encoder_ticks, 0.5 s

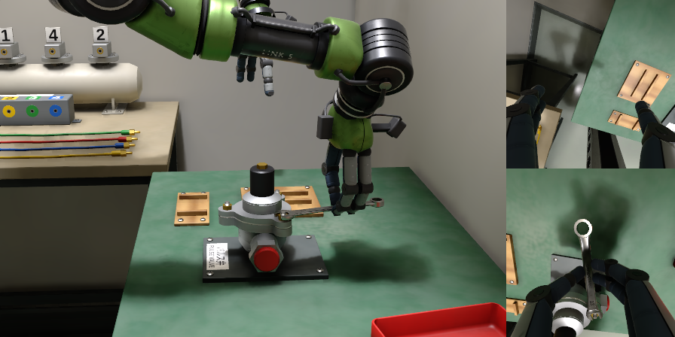R joints -5 21 58 38 -91 76, 552 -116 96, -4 -1 -100, 28 -96 0, 7, tips 0 -15 145, 12 9 144, -12 9 145. L joints 26 2 100 41 -106 89, 458 324 192, 0 0 -100, 26 -97 0, 126, tips 0 75 145, 12 -73 147, -12 -74 147. Torso joints 815. Base. Camera 366 -1021 457, 6 95 -32, 100 -6 0
1996,2288,2711,2486,1014,2913,7,0,-15,145,12,9,144,-12,9,145,2339,2072,3183,2513,847,3066,126,0,75,145,12,-73,147,-12,-74,147,815,0,0,2048

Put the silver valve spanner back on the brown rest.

2010,2282,2717,2491,1029,2931,0,0,9,134,12,-9,135,-12,-12,133,2338,2071,3184,2513,847,3067,126,0,75,145,12,-74,147,-12,-73,147,815,0,0,2048
